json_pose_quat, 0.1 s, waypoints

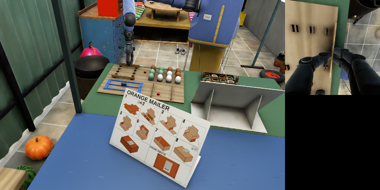R 663 -549 862, -8 -2 -100, -96 -27 8, 2, tips 0 -13 177, 15 12 179, -15 11 178. Base. Camera 1977 146 1604, -75 -32 -59, -42 91 3
{"arm": {"position": [0.663, -0.549, 0.862], "rotation": [0.031, 0.797, -0.602, -0.027], "gripper": 0.002, "thumb": [0.000, -0.013, 0.177], "index": [0.015, 0.012, 0.179], "middle": [-0.015, 0.011, 0.178]}, "base": [0.000, 0.000, 0.000]}

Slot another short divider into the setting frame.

{"arm": {"rotation": [0.031, 0.795, -0.606, -0.027], "gripper": 0.000, "thumb": [0.000, 0.007, 0.167], "index": [0.015, -0.002, 0.171], "middle": [-0.015, -0.004, 0.171]}, "base": [0.000, 0.001, 0.000]}
